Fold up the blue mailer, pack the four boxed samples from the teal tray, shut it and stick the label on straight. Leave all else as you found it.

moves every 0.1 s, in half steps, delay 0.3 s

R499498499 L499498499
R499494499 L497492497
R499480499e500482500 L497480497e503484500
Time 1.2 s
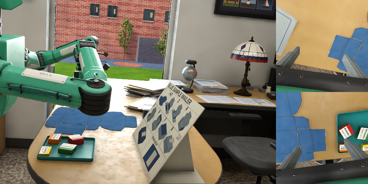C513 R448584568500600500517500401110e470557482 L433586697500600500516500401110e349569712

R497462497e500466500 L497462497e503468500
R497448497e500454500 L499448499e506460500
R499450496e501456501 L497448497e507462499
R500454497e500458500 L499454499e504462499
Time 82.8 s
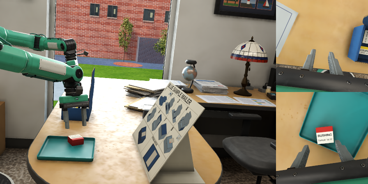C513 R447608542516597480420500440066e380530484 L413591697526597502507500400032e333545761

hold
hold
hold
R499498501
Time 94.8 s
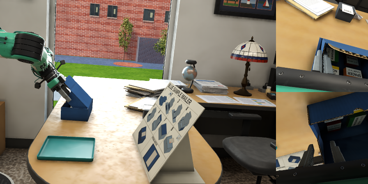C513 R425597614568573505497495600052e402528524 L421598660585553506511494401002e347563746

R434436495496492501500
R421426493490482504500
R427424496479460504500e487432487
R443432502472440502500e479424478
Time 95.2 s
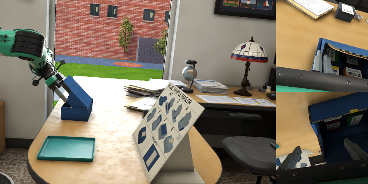C513 R419591613568573505497496600110e402523524 L421598660585553506511494401002e347563745

R486438514466428502500e474426467
R526440527466426502500e474436467
R556440538467426504500e475442477
R567444541467426504500
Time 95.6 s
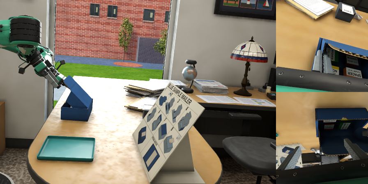C513 R406577613563576515465511593110e398508519 L421598660585552506511494401002e347563746

R571458542469424502500
R570478541469426502500
R566504539470430501500
R560524536473436501500
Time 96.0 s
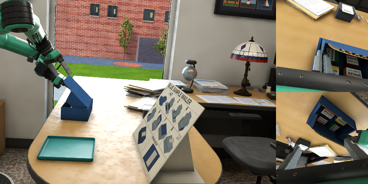C513 R418565621550583525423529557110e394498517 L421598660585552506511494401002e347563746

R549530528479448501500
R534524518484464498500
R508520509490480498500
R489516503
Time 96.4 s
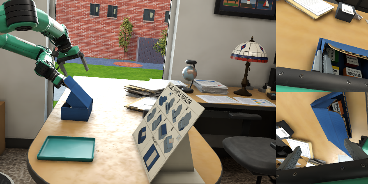C513 R431567629535589528406534509110e398501524 L421598660585552506511494401002e347563746

R486510500
R493502498
hold
hold
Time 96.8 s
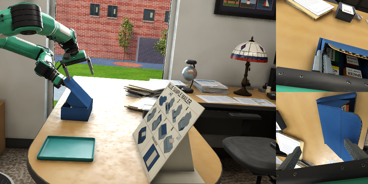C513 R433571631532591527406534495110e399503527 L421598660585552506511494401002e347563746

hold
hold
R499500496e500500500
Re499496499
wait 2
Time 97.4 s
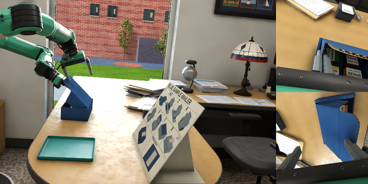C513 R433571631532591527406534495110e399503527 L421598660585552506511494401002e347563746

L499500501501500501540
L499498501501500501540
L499496499501500501540
R497498500 L496492499501500501540
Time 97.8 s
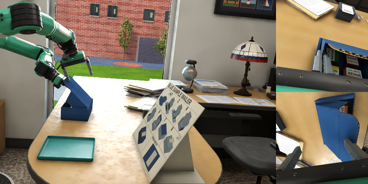C513 R433571631532591527406534495109e399502527 L421598660585553506511494401016e347563746

L479474498503502503540
L462454504506510506500e493466521
L463454519511528514500e471436548
L475466538518548522500
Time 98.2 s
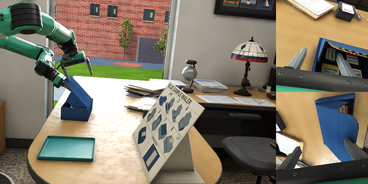C513 R433571631532591527406534495109e399502527 L419596660584554506510495401096e347562746

L491482551524560524500
R496500499 L498494555525564526500
R487508498501500499500 L505500554524566527500
R477518497501500496500 L506502550522566526500
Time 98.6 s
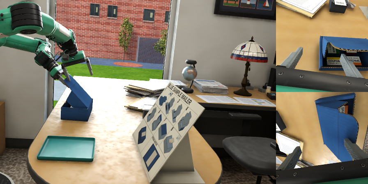C513 R433571631532591527406534495109e399502527 L414589667576565490481507402096e337547758

R466532497501500496500 L512508530521564524500
R459544495500500494500e504512501 L517516506524564524500e536458482
R459552495500500494500e507520507 L526524481524566524500
R463556497500500494500e510526507 L529530467524566524500
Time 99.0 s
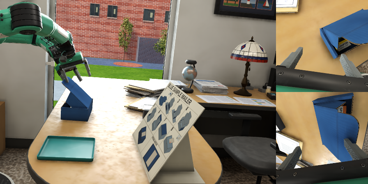C513 R429575631534590527407537495109e399503526 L415590677553580471437514424096e329534765

R469558497501498496500e510530510 L530534462525566526500
R473560498501498496500e511536511 L530534462524564524500
R480560497500500494500e511540511 L525546465521554522500
R483562497e511544514 L519560471518542516500
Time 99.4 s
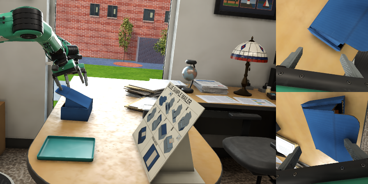C513 R422587631538588528409541495109e400507528 L422597672522592468407509464096e345529755

R483562497500500497500e510544513 L509560480511524509500
R484558498 L503546489
R493552498 L499526496
R506546500 L497526497
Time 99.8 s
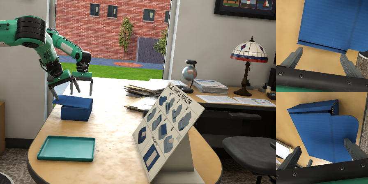C513 R419600630541587528410544495109e403516530 L426608666501597476400499495096e359533741

R510532502 L497526497501500499500
R503518500499500501500
R487510498498500507500
R472508497498500513500
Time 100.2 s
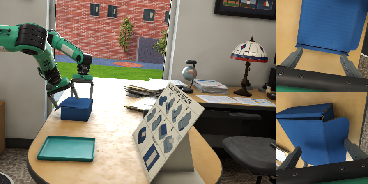C513 R418608630540587528410543495109e403521531 L427608666501597475400499495096e359534741

R469504497500500520500
R473498498501500521500e499488499
R486494500500500514500e499488499
Re500494503
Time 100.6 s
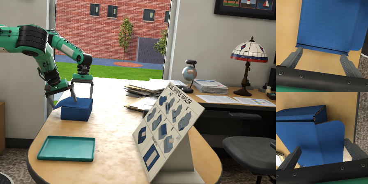C513 R413610630532591527406535495110e403522531 L427608666501597475400499495096e359534741

hold
L497526497
hold
hold
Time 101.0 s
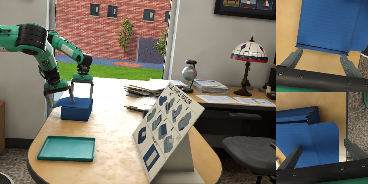C513 R411609630526593527404529494110e403520531 L427608666501597475400499495096e359534741

R501500499
hold
R503502497
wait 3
R513498502
R524496502500502500500
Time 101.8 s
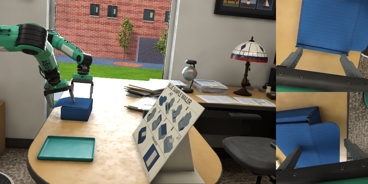C513 R412609630526593527404529494110e403521530 L427608666501597475400499495096e359534741

R525490500500502503500
R520484500
R521478499500500506500
R527476499500500506500
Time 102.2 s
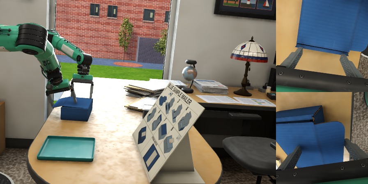C513 R415608630526593527404528495110e403520531 L427608666501597475400499495096e359534741

R534474501500500500500
R534474501502500493500
R537482501502502490500
R537490501500502492500
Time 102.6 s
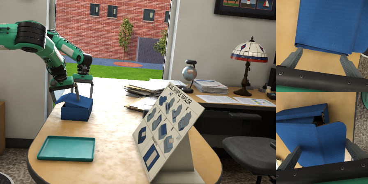C513 R419604630522594527403524495110e403518530 L427608666501597475400499495096e359534741

R535498502
R531500501
R520502500
hold
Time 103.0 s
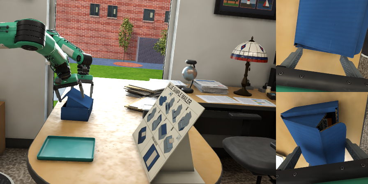C513 R425601630526593527404528495110e403517530 L427608666501597475400499495096e359534741

hold
R503500500
R503500500501500499462
hold
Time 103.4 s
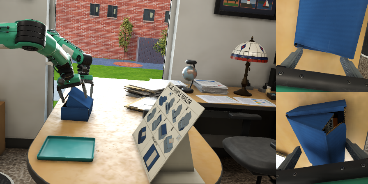C513 R427601631526593527404529495110e403517530 L427608666501597475400499495096e359534741

R503500500
hold
hold
R500516500e501502504
R501526499
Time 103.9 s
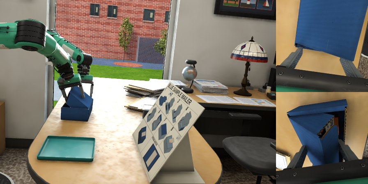C513 R428600631528592527405530495074e403517530 L427608666501597475400499495096e359534741

R499534499498500507500
R494538497498500513500
R490528498498500516500
R487514498500500517500
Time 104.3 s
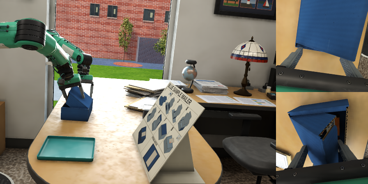C513 R429602631529592528405532495075e403517530 L427608666501597475400499495096e359534741

R484502498498500524500
R477496497498500530500
R470498498498500532506
R468506498498500530500
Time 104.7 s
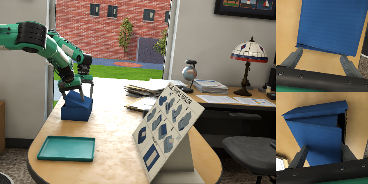C513 R428605631522594527403525495075e403519530 L427608666501597475400499495095e359534741

R470512498498500527500
R479518498500500523500
R484522498498500518500
R490522498498500510500
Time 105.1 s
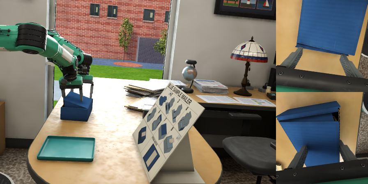C513 R424604630506596526400507495075e403521530 L427608666501597475400499496095e359534741

R493516498500500506514
hold
R499510499500500503492
hold
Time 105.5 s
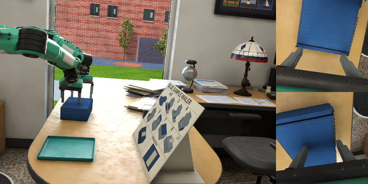C513 R422606630497597526400498495073e404524530 L427608666501597475400499496095e359534741

hold
hold
hold
R492482497499498501500
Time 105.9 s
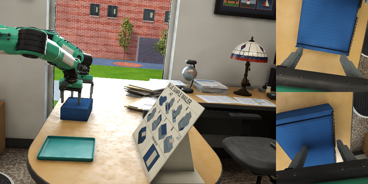C513 R422606630497597526400498495073e403524530 L427608666501597475400499496095e359534741

R489456489497494500500 L496522499
R491440462493476496500e490458479 L496498499
R491442431485454493500 L493472498506492500500
R489448411480438488500 L484444507508468503500
R487454404480432488500 L476430518514444506500
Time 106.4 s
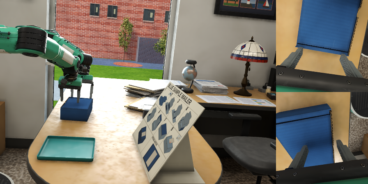C513 R420601629497597524400499491072e402519527 L427608666500597475400499496095e359534741

R490462409480436491500 L473440526517430509500e489448511
R494468422482444493500 L474452528517426509500e491450506
R497478439485456493500 L474460528515424510500e494454500
R498484455489468494500 L474464528515426510500
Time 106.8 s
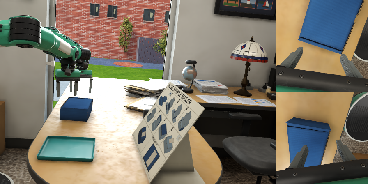C513 R419590611497599510413503450072e398511517 L423598668503598483405497469096e357525744

R498488475494482497500 L474464525514432509500
R497494491497494500500 L477470522513442507500
L486482514508464506500
L494494506
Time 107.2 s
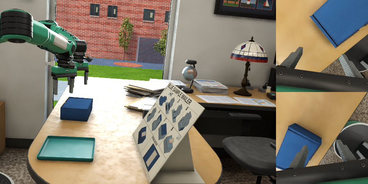C513 R419586599500600501431501427072e395509511 L418590674502600496435498424096e355516744

hold
hold
hold
hold
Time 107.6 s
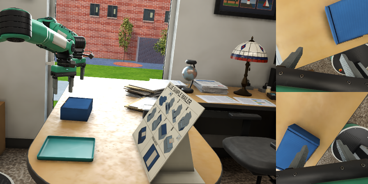C513 R419586599500600500432500427072e395508512 L416587676500600501453500412096e355514744

R497500500
R494500500
hold
R497498500
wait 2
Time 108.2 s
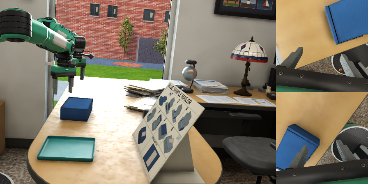C513 R418586599500600500432500427072e395509512 L416587676500600501453500412096e355514744

L530500485504512485460
L564502471512524469460
L587502460519534459460e540492453
L597500456521536455460e543488444
L603498454521538452500
